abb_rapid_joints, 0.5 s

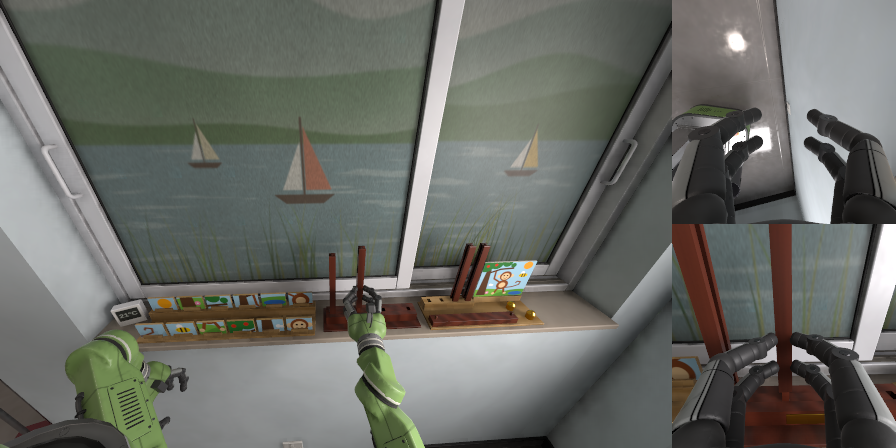R joints -36 -27 69 68 -35 -29 137, 610 98 1017, 94 33 0, 33 -94 0, 12, tips 18 -14 146, 18 14 146, -18 14 146, -18 -13 146. L joints 62 -39 96 54 140 132 -96, 289 519 839, 17 3 -98, 96 20 17, 50, tips 18 33 146, 18 -33 147, -18 -33 147, -18 33 147. Torso joints 618. Base. Camera 120 27 1495, 86 25 -45, 28 -96 0
T_ROB_R: MoveAbsJ [-35.8,-27.4,68.7,67.9,-34.6,-28.9,136.7], vmax, fine, tool0;
T_ROB_R: g_MoveTo 11.7;
T_ROB_R: Set_thumb [18.4,-13.5,146.2];
T_ROB_R: Set_index [18.4,14.2,146.2];
T_ROB_R: Set_middle [-18.4,14.4,146.1];
T_ROB_R: Set_ring [-18.4,-13.5,145.7];
T_ROB_L: MoveAbsJ [62.1,-38.7,95.8,54.0,139.7,132.0,-96.3], vmax, fine, tool0;
T_ROB_L: g_MoveTo 49.9;
T_ROB_L: Set_thumb [18.4,32.9,146.3];
T_ROB_L: Set_index [18.4,-33.1,146.5];
T_ROB_L: Set_middle [-18.4,-33.1,146.5];
T_ROB_L: Set_ring [-18.4,33.1,146.5];
Set_torso [617.7];
Set_base [0.0,0.0,0.0];

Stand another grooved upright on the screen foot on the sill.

T_ROB_R: MoveAbsJ [-35.8,-26.5,66.1,68.2,-36.9,-27.7,138.6], vmax, fine, tool0;
T_ROB_R: g_MoveTo 0.0;
T_ROB_R: Set_thumb [18.4,7.5,136.2];
T_ROB_R: Set_index [18.4,-15.9,130.2];
T_ROB_R: Set_middle [-18.4,-12.0,132.3];
T_ROB_R: Set_ring [-18.4,12.7,132.0];
T_ROB_L: g_MoveTo 50.1;
T_ROB_L: Set_thumb [18.4,32.3,146.5];
T_ROB_L: Set_index [18.4,-33.4,146.7];
T_ROB_L: Set_middle [-18.4,-33.4,146.7];
T_ROB_L: Set_ring [-18.4,33.4,146.7];
Set_base [-0.2,0.1,0.0];
